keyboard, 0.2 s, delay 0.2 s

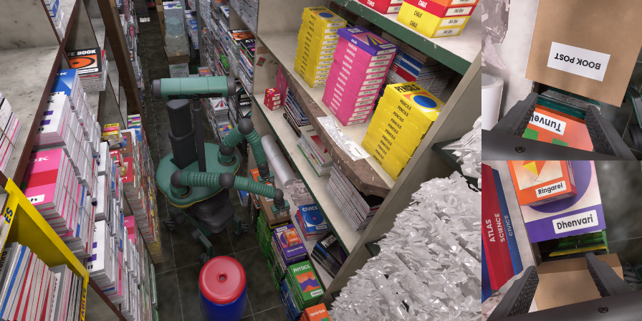R 315 1534 1032, 25 97 7, -92 26 -29, 69. L 240 1534 1272, 25 97 8, -92 26 -29, 69. Base. Camera 2130, 2 71 71, 100 -3 0

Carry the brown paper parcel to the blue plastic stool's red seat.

R> f10 w1 L> d1 f11 w1
